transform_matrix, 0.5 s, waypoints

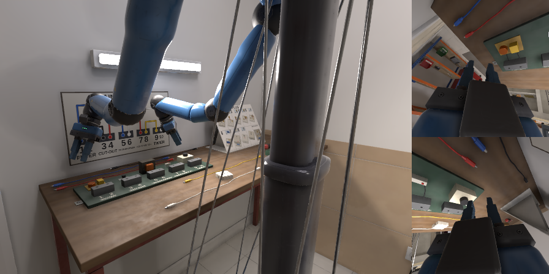R 557 -236 110, -12 -43 -89, 71 -67 23, 30. L 590 228 125, -14 45 -88, -76 -62 -20, 30. Base. Camera -285 513 384, 64 -74 -22, -75 -66 1
right matrix: 0.693 0.710 -0.124 0.557 0.605 -0.667 -0.435 -0.236 -0.391 0.226 -0.892 0.110; gripper: 0.030
left matrix: 0.638 -0.757 -0.141 0.590 -0.639 -0.622 0.452 0.228 -0.430 -0.199 -0.881 0.125; gripper: 0.030
base: 0.000 0.000 0.000

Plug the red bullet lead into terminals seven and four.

right matrix: 0.268 0.957 -0.113 0.582 0.690 -0.272 -0.671 -0.215 -0.672 0.102 -0.733 0.137
left matrix: 0.186 -0.982 -0.041 0.614 -0.708 -0.163 0.687 0.264 -0.681 -0.099 -0.726 0.147
